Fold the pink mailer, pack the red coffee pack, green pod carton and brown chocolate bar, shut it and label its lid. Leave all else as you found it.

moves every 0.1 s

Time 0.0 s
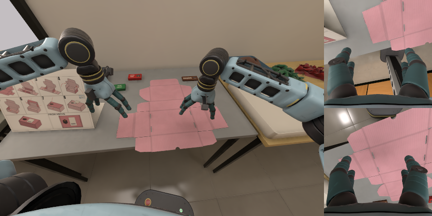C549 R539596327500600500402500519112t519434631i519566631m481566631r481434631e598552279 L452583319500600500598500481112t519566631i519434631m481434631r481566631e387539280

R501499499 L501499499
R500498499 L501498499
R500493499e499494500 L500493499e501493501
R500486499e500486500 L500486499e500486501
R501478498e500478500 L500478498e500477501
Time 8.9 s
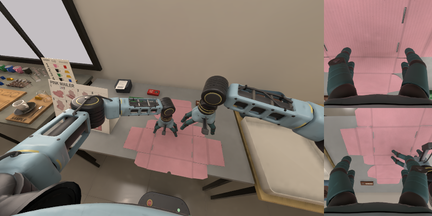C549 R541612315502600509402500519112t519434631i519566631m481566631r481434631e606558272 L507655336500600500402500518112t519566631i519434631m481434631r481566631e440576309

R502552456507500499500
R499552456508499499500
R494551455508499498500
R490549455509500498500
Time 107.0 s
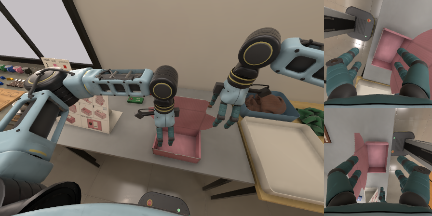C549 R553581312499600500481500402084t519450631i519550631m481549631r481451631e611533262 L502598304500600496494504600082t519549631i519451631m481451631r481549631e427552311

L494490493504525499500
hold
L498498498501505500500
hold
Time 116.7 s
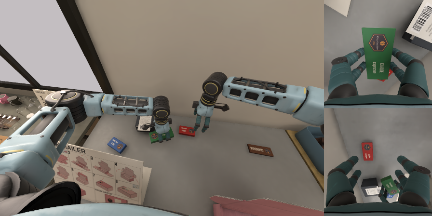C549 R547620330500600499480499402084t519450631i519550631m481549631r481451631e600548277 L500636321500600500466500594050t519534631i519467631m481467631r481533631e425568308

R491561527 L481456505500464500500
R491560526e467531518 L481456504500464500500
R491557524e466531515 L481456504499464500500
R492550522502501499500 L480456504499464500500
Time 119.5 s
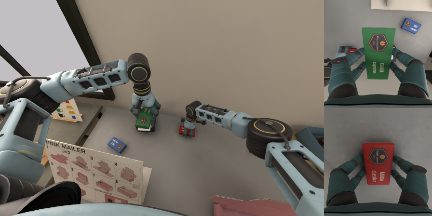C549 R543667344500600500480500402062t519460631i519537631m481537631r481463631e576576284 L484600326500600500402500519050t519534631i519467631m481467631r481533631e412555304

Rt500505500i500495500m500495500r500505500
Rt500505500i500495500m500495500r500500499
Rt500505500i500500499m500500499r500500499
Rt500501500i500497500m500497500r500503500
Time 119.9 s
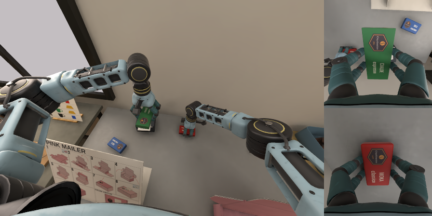C549 R543667344500600500480500402056t519464631i519535631m481535631r481463631e576576284 L484600326500600500402500519050t519534631i519467631m481467631r481533631e412555304

Rt500504499i500492499m500492499r500510499
Rt500508499i500485498m500486498r500514499
Rt500509498i500485497m500485497r500514498
Rr500514498
Rt500508499m500486498
hold
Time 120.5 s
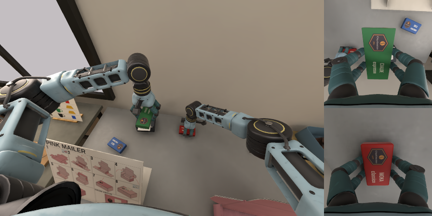C549 R543667344500600500480500402053t519464631i519534631m481534631r481465631e576576284 L484600326500600500402500519050t519534631i519467631m481467631r481533631e412555304

hold
R500488499
R501476498500501500500e511484501
R506460498500505501500e521474501
R514451496500510501500e528469500
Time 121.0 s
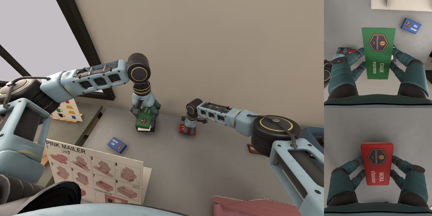C549 R543663344500600500480500402053t519464631i519534631m481534631r481465631e580572285 L484600326500600500402500519050t519534631i519467631m481467631r481533631e412555304

R525452495500520500500 L501499498
R535459493500528500500
R542467492499534500500
R545472491499536500500
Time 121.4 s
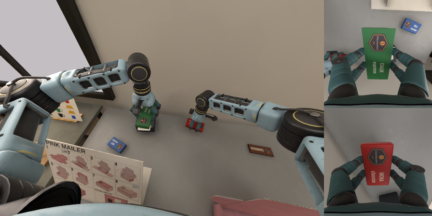C549 R553646342500600501453501412053t519464631i519534631m481534631r481465631e592562282 L484599326501600500402501519050t519534631i519467631m481467631r481533631e412555304

R545474491499537500500
R545475491499537500500e527485484
R545475492500537500500e526484482
R545475491499537500500
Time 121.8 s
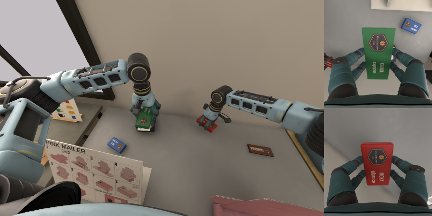C549 R568638340500600500421500439053t519464631i519534631m481534631r481465631e602557275 L484600326500600500402500519050t519534631i519467631m481467631r481533631e411555304

R544475491499536500500
R544475492500536500500
R544475492500536500500
R544475492500536500500
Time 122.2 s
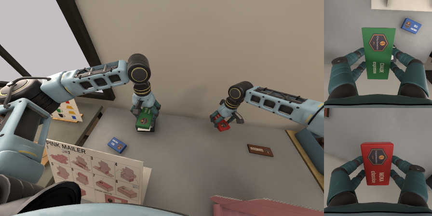C549 R583631337500600500403500478053t519464631i519534631m481534631r481465631e610554268 L484600326500600500402500519050t519534631i519467631m481467631r481533631e411556304

R543475492499535500500e514490483
R539477492499533500500e511490486
R527484494499523499500
R514491496
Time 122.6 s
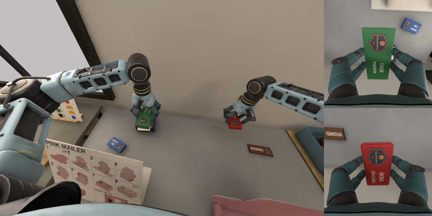C549 R596623335499600500401499515053t519464631i519534631m481534631r481465631e615550262 L484600326500600500402500519050t519534631i519467631m481467631r481533631e411555305

hold
R500498499500501500500
hold
hold
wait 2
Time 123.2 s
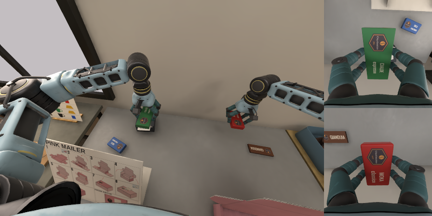C549 R598622335500600499402500519053t519464631i519534631m481534631r481465631e615550262 L484599326500600500402500519050t519534631i519467631m481467631r481533631e411555304

B497497500
B491491500
B485484500
B479478500
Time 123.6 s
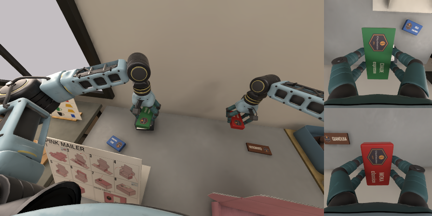C549 R598622334500600499402500519053t519464631i519534631m481534631r481465631e616549260 L485600325501600499402501519050t519534631i519467631m481467631r481533631e412555303

B473473499
B468468499
B463463499
B459459500
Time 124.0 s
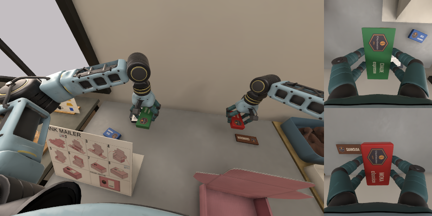C549 R598622334500600499402500519053t519464631i519534631m481534631r481465631e616549261 L484599325500600500402501519050t519534631i519467631m481467631r481533631e412555304

B456456500
B454453499
B453451499
B452450499
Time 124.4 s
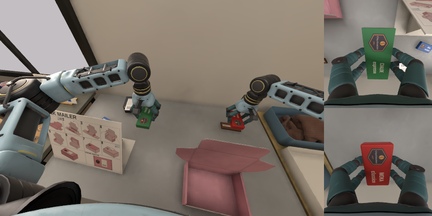C549 R598622335500600499402500519053t519464631i519534631m481534631r481465631e615550262 L484599326500600500402500519050t519534631i519467631m481467631r481533631e412555304

B451450499
B451451499
B453453500
B456455500
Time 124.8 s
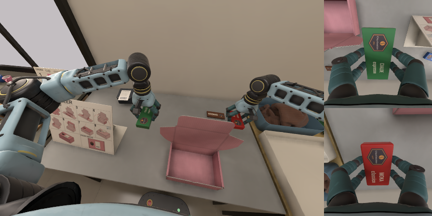C549 R598622335499600500402500519053t519464631i519534631m481534631r481465631e615550262 L484599326500600500402500519050t519534631i519467631m481467631r481533631e411555305

B459458499
B462462499
B467466500
B472471500
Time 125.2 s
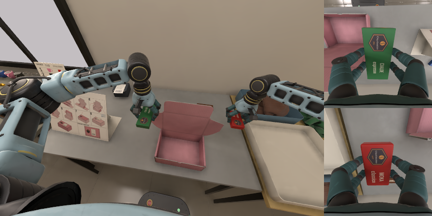C549 R598622335499600500402499519053t519464631i519534631m481534631r481465631e614550263 L484599326500600500402500519050t519534631i519467631m481467631r481533631e411555305

B477477499
B483483499
B490489500
B496496500
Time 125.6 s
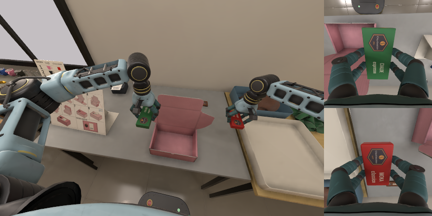C549 R597622336499600500402499519053t519464631i519534631m481534631r481465631e614550264 L484599327500600500402500519050t519534631i519467631m481467631r481533631e411555306

hold
hold
hold
hold
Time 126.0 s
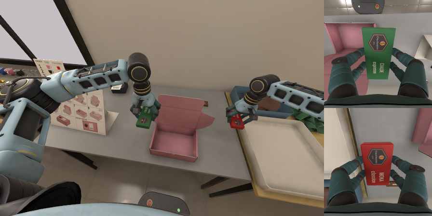C549 R598622335500600499402500519053t519464631i519534631m481534631r481465631e615550262 L484600326500600500402500519050t519534631i519467631m481467631r481533631e412555304

hold
hold
hold
hold
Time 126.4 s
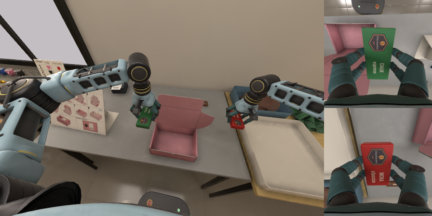C549 R598622335500600500402500519053t519464631i519534631m481534631r481465631e615550262 L484599326500600500402500519050t519534631i519467631m481467631r481533631e411555305

R491502484
R483506467
R475510451
R469512445
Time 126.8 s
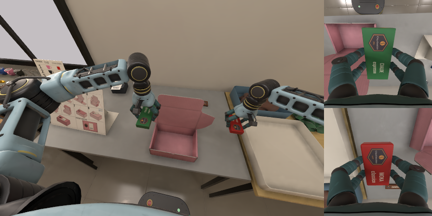C549 R595623329500600500402500519053t519464631i519534631m481534631r481465631e619550256 L484599326500600500402500519050t519534631i519467631m481467631r481533631e411555304

R460514447e511503480
R451514455e503501494
R442514468
R435513481
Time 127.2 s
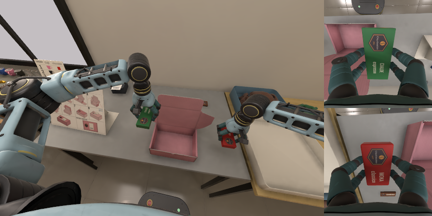C549 R579629312500600500402500519053t519464631i519534631m481534631r481465631e621551253 L484600326500600500402500519050t519534631i519467631m481467631r481533631e411555305

R432511493
R430510502e469504545
R430509508e463505547
R431509512e456506548
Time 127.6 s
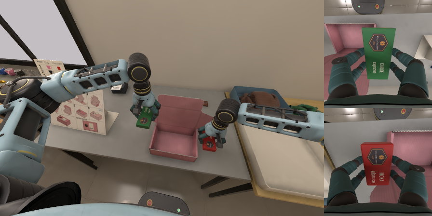C549 R556633312500600499402500519053t519464631i519534631m481534631r481465631e612552266 L484600326500600500402500519050t519534631i519467631m481467631r481533631e412555305

R431509514e453509543
R434512514e450512539
R446525513e454517531
R462540512
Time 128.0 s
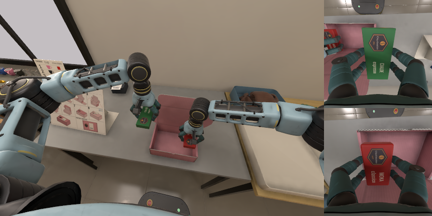C549 R535637317500600499402501519053t519464631i519534631m481534631r481465631e596555280 L484599326500600500402500519050t519534631i519467631m481467631r481533631e412555304

R479551508
R491553504
R498551501
R501546499
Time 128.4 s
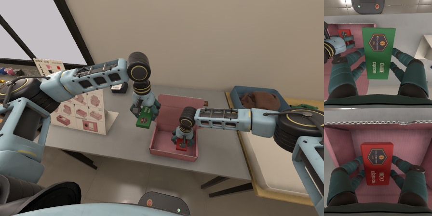C549 R529654319500600499402500519053t519464631i519534631m481534631r481465631e588565283 L484599326500600500402500519050t519534631i519467631m481467631r481533631e412555304

R501538499
R501530499
R501519499
R501509499501500500500
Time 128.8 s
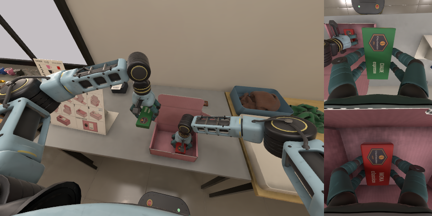C549 R530665319500600499402500519053t519464631i519534631m481534631r481465631e585572283 L484599326500600500402500519050t519534631i519467631m481467631r481533631e412555304

hold
hold
hold
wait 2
R501500499
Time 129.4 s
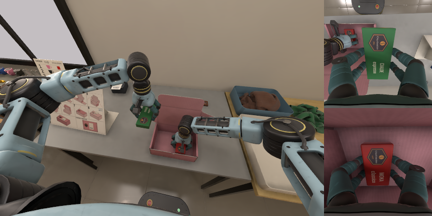C549 R530666319500600500402500519053t519464631i519534631m481534631r481465631e585572283 L484599326500600500402500519050t519534631i519467631m481467631r481533631e412555304

hold
hold
Rt500504500i500493499m500493499r500507499 L493507485
Rt500499500i500499500m500499500r500499500 L486515471
Rt500498500i500502500m500502500r500498500 L479523457
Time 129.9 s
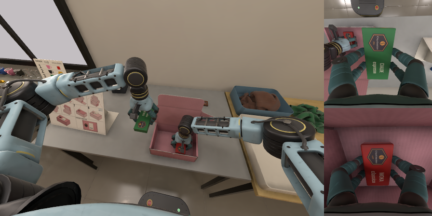C549 R530666319500600500402500519056t519463631i519535631m481535631r481463631e585572283 L482602321500600500402500519050t519534631i519467631m481467631r481533631e409556303

Rt500496500i500504500m500504500r500496500 L476527450
Rt500494500i500508500m500508500r500494500 L477533448
R501498499 L484537451499499500500
R501488499t500498500i500505500m500505500r500497500e501491502 L503541467e499514497
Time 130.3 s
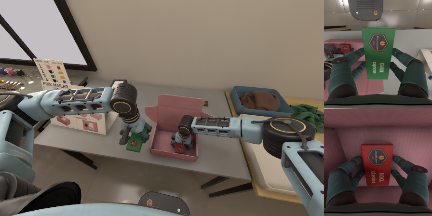C549 R530665319500600500402500519068t519458631i519541631m481541631r481458631e585572283 L475614305501600501402501519050t519534631i519467631m481467631r481533631e400560296

R501475499i500502500m500502500 L523542487
R501459498 L539538509
R502449497500500500500t500495500i500505500m500505500r500495500 L548532523
R505441495500498500500 L552527531
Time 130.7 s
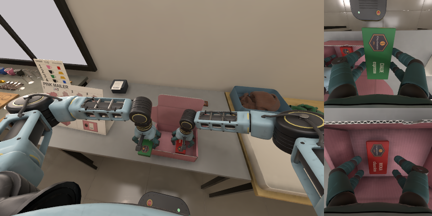C549 R530652319500600500402500519072t519456631i519544631m481544631r481456631e589565283 L487626307500600499402500518050t519534631i519467631m481467631r481533631e409566301

R512441492500495500500e522468493 L553524534501500500500
R528454488500488500500e531472485 L553524534
R545471485499481500500e540477476 L550527534
R558484484499475500500 L539538528
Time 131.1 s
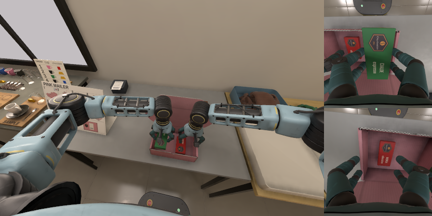C549 R540638315500600501400500504078t519453631i519547631m481547631r481453631e599556278 L504636319499600499402500518050t519534631i519467631m481467631r481533631e427571308

R564491483499473500500 L526548520
R565494483499472499500 L513553512
R565496484500471499500 L505552505
R565498489500468499500e532495459 L500548502e511518493
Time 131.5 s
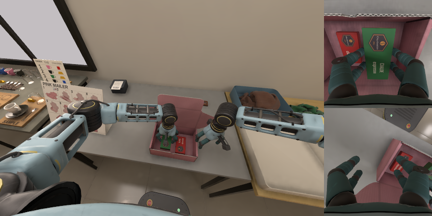C549 R561636310499600500404500471078t519453631i519547631m481547631r481453631e613553265 L508653323499600499402500518050t519534631i519467631m481467631r481533631e436579307

R564501495500466499500 L499544500e510515494
R560505504499464499500 L499536500
R555509512499464499500 L499529500
R547514522500463499500 L499517500
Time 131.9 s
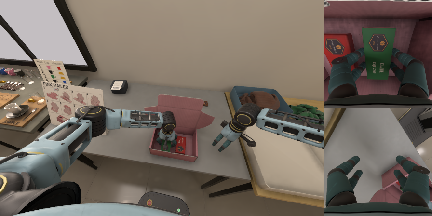C549 R581638312499600499424499435078t519453631i519547631m481547631r481453631e620553254 L508665323500600500402500518050t519534631i519467631m481467631r481533631e438584306

R540518530500463499500
R533521538501463499500
R528523543501463499500e480513531
R523523544501465500500
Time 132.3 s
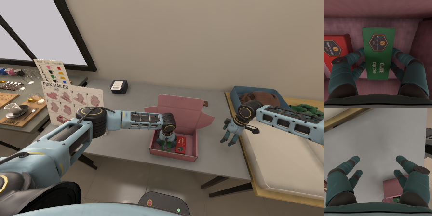C549 R593646325499600499457499409078t519453631i519547631m481547631r481453631e617556259 L508667323500600500402500518050t519534631i519467631m481467631r481533631e439585305

R519521540501469499500
R512514527501478499500
R506507514
hold
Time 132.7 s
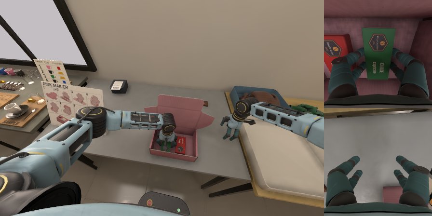C549 R597650333500600499480499402078t519453631i519547631m481547631r481453631e611561266 L508667323500600500402500518050t519534631i519467631m481467631r481533631e439585305

hold
R498499499501500500500
hold
hold
hold
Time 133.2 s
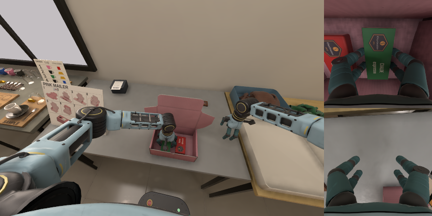C549 R597650334500600500480500402078t519453631i519547631m481547631r481453631e611561266 L508667323500600500402500518050t519534631i519467631m481467631r481533631e439585305

hold
hold
R498499499 L498499500
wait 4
Lt500496500i500507499m500507499r500494499
Lt500499500i500499500m500499500r500499500
Lt500502500i500498500m500498500r500502500
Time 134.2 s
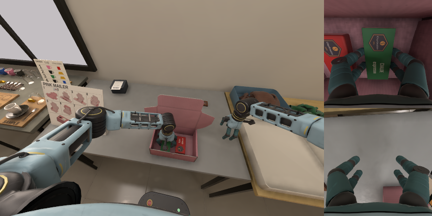C549 R597650334500600500480500402078t519453631i519547631m481547631r481453631e611561266 L508666323500600500402500518052t519534631i519466631m481465631r481534631e439585305

Lt500504500i500496500m500496500r500504500
Lt500507500i500493500m500494500r500507500
Lt500506500m500494500
Lt500503500i500496500
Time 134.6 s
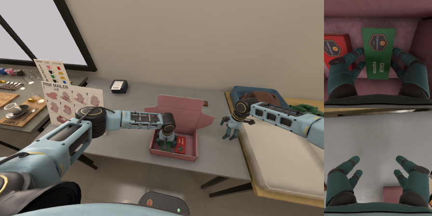C549 R597650334500600500480500402078t519453631i519547631m481547631r481453631e611561266 L508666323500600500402500518065t519541631i519460631m481460631r481540631e439585305

Lm500498500
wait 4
L499493499
L499482499
L499468499
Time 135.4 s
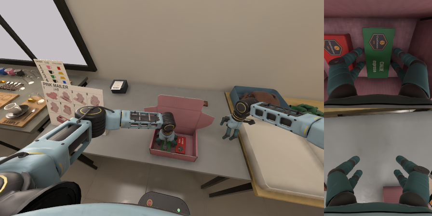C549 R597650334500600500480500402078t519453631i519547631m481547631r481453631e611561266 L508664323500600500402500518066t519541631i519459631m481459631r481541631e438584305

L499455498
L498446497
L497440496500501500500
L492438499501506498500t500488500i500512500m500512500r500488500
